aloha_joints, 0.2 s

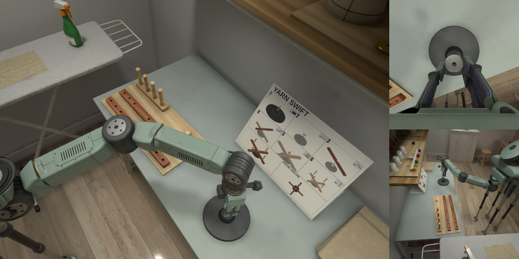R joints 16 102 90 61 79 95 -36, 662 -478 110, 0 -1 -100, -66 -75 1, 36. Torso joints 570. Base. Camera 322 -614 983, 46 39 -80, 65 -76 0
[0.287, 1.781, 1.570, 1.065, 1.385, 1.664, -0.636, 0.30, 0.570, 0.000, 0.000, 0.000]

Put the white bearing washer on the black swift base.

[0.276, 1.775, 1.572, 1.088, 1.388, 1.654, -0.647, 0.01, 0.569, 0.000, 0.000, 0.000]
